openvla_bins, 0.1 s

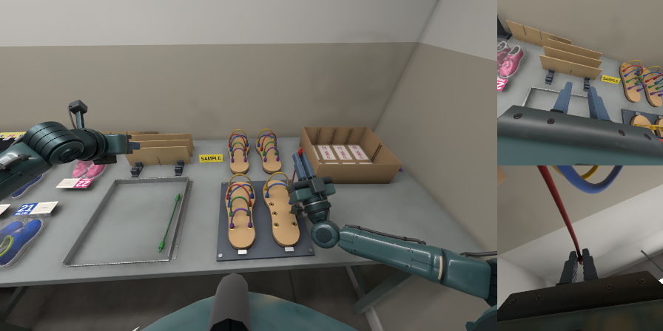R 144 -23 544, -22 -91 34, -96 14 -24, 11. L -344 -55 556, 2 -7 100, 100 -5 -2, 31. Base. Camera 540, 0 -75 -66

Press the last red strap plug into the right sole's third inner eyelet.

127 128 128 130 129 127 1 128 128 128 128 128 128 71 128 128 128
